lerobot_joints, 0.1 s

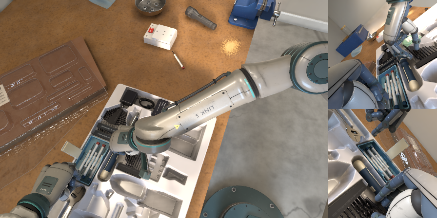R joints 111 2 53 70 82 50 -145, 638 78 82, -4 -9 -99, 92 38 -7, 18, tips 15 31 122, 24 64 123, 6 64 122, -8 31 78, -18 32 70. L joints 107 17 6 35 62 -83 -73, 702 222 121, 7 -16 -99, -35 92 -17, 0, tips 22 -45 80, 18 -50 119, 6 -36 86, -9 -32 78, -20 -32 71. Torso joints 765. Camera 440 162 738, 25 -36 -90, -84 -54 -2
{"right_j1.pos": 110.5, "right_j2.pos": 2.2, "right_j3.pos": 52.8, "right_j4.pos": 70.2, "right_j5.pos": 82.0, "right_j6.pos": 49.6, "right_j7.pos": -145.3, "right_grip.pos": 20, "right_thumb_x.pos": 15.2, "right_thumb_y.pos": 31.0, "right_thumb_z.pos": 122.1, "right_index_x.pos": 23.9, "right_index_y.pos": 64.1, "right_index_z.pos": 122.5, "right_middle_x.pos": 6.2, "right_middle_y.pos": 64.3, "right_middle_z.pos": 122.5, "right_ring_x.pos": -8.4, "right_ring_y.pos": 30.9, "right_ring_z.pos": 78.1, "right_little_x.pos": -18.2, "right_little_y.pos": 31.8, "right_little_z.pos": 70.0, "left_j1.pos": 106.9, "left_j2.pos": 16.7, "left_j3.pos": 6.4, "left_j4.pos": 35.1, "left_j5.pos": 62.1, "left_j6.pos": -82.8, "left_j7.pos": -73.4, "left_grip.pos": 0, "left_thumb_x.pos": 21.6, "left_thumb_y.pos": -45.1, "left_thumb_z.pos": 79.8, "left_index_x.pos": 17.7, "left_index_y.pos": -49.7, "left_index_z.pos": 119.1, "left_middle_x.pos": 6.2, "left_middle_y.pos": -36.4, "left_middle_z.pos": 86.4, "left_ring_x.pos": -9.1, "left_ring_y.pos": -31.6, "left_ring_z.pos": 78.1, "left_little_x.pos": -19.7, "left_little_y.pos": -31.8, "left_little_z.pos": 71.2, "t1.pos": 765.2}

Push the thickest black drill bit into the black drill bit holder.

{"right_j1.pos": 113.7, "right_j2.pos": 5.1, "right_j3.pos": 49.8, "right_j4.pos": 78.2, "right_j5.pos": 72.2, "right_j6.pos": 42.4, "right_j7.pos": -130.8, "right_grip.pos": 18, "right_thumb_x.pos": 15.3, "right_thumb_y.pos": 31.1, "right_thumb_z.pos": 122.1, "right_index_x.pos": 22.9, "right_index_y.pos": 61.1, "right_index_z.pos": 122.5, "right_middle_x.pos": 6.2, "right_middle_y.pos": 63.7, "right_middle_z.pos": 122.5, "right_ring_x.pos": -8.4, "right_ring_y.pos": 30.9, "right_ring_z.pos": 77.8, "right_little_x.pos": -17.7, "right_little_y.pos": 32.5, "right_little_z.pos": 70.4, "left_j1.pos": 106.8, "left_j2.pos": 16.7, "left_j3.pos": 6.4, "left_j4.pos": 35.0, "left_j5.pos": 62.1, "left_j6.pos": -82.9, "left_j7.pos": -73.3, "left_grip.pos": 0, "left_thumb_x.pos": 21.1, "left_thumb_y.pos": -45.2, "left_thumb_z.pos": 79.5, "left_index_x.pos": 17.7, "left_index_y.pos": -50.0, "left_index_z.pos": 119.6, "left_middle_x.pos": 6.1, "left_middle_y.pos": -36.4, "left_middle_z.pos": 87.3, "left_ring_x.pos": -9.1, "left_ring_y.pos": -31.6, "left_ring_z.pos": 77.9, "left_little_x.pos": -19.6, "left_little_y.pos": -31.8, "left_little_z.pos": 71.5, "t1.pos": 765.2}
